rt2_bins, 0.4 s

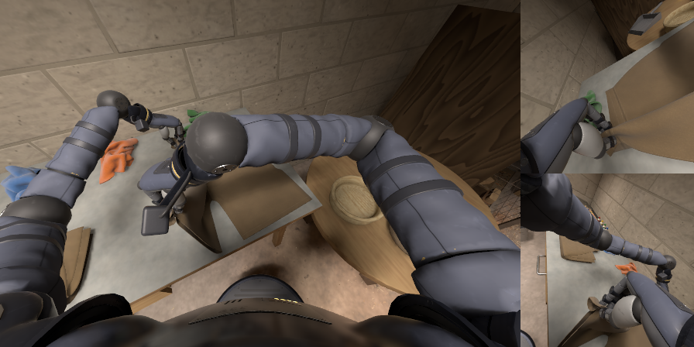R 286 180 1036, -7 13 -99, 29 95 10, 0, tips 13 37 125, 21 51 126, 3 52 126, -13 47 121, -28 49 109. L 624 315 905, -1 0 -100, -71 70 1, 1, tips 15 -34 125, 21 -50 125, 6 -51 125, -13 -47 122, -28 -88 110. Base. Head 0 53. Camera 125 0 1364, 61 0 -80, 0 -100 0

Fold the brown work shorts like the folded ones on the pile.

0 123 136 128 127 128 135 255 128 128 128 128 128 128 128 128 128 128 128 128 128 128 128 119 144 128 128 128 135 255 128 128 128 128 128 128 128 128 128 128 128 128 128 128 128 128 128 123 128 128
